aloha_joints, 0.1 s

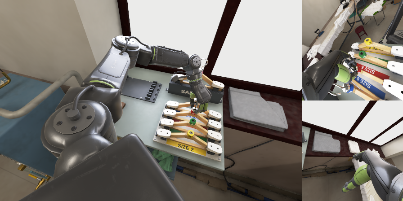R joints 94 27 -65 87 -119 96 -128, 579 -113 398, 0 0 -100, 100 0 0, 96, tips 15 -12 123, 21 106 124, 4 106 125, -13 107 122, -28 104 102. L joints 87 54 -106 76 132 -64 -87, 489 274 122, 0 0 -100, 6 100 0, 16, tips 15 -32 123, 25 -63 125, 6 -61 124, -10 -43 56, -22 -42 51. Torso joints 468. Base. Head 54 48. Camera 71 66 639, 39 54 -74, 81 -59 0
[1.510, 0.935, -1.848, 1.327, 2.302, -1.116, -1.517, 0.16, 0.015, -0.032, 0.123, 0.025, -0.063, 0.125, 0.006, -0.061, 0.124, -0.010, -0.043, 0.056, -0.022, -0.042, 0.051, 1.645, 0.474, -1.131, 1.520, -2.084, 1.682, -2.238, 1.00, 0.015, -0.012, 0.123, 0.021, 0.106, 0.124, 0.004, 0.106, 0.125, -0.013, 0.107, 0.122, -0.028, 0.104, 0.102, 0.468, 0.000, 0.000, 0.000, 0.944, 0.833]

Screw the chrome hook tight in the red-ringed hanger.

[1.487, 0.777, -1.821, 1.122, 2.286, -1.431, -1.901, 0.01, 0.018, -0.062, 0.110, 0.021, -0.045, 0.119, 0.005, -0.048, 0.119, -0.011, -0.042, 0.056, -0.021, -0.042, 0.051, 1.645, 0.474, -1.130, 1.523, -2.084, 1.683, -2.237, 1.00, 0.015, -0.012, 0.123, 0.021, 0.106, 0.124, 0.004, 0.106, 0.125, -0.013, 0.107, 0.122, -0.028, 0.104, 0.102, 0.469, 0.000, 0.000, 0.000, 0.943, 0.833]
